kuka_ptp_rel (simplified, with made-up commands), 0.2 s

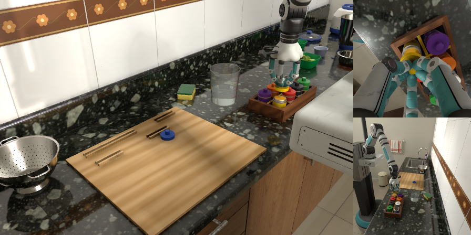R joints 40 41 105 0 34 40, 460 -335 988, 0 0 -100, 18 -98 0, 10, tips 0 -13 146, 13 -4 146, 8 11 146, -8 10 146, -12 -4 146. Torso joints 842. Base. Camera -30 664 1463, 63 -60 -50, -70 -71 -3

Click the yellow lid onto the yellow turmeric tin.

PTP_REL {A1 -0.02, A2 1.90, A3 -0.47, A4 0.01, A5 -1.40, A6 0.00}
GRIP(0.0)
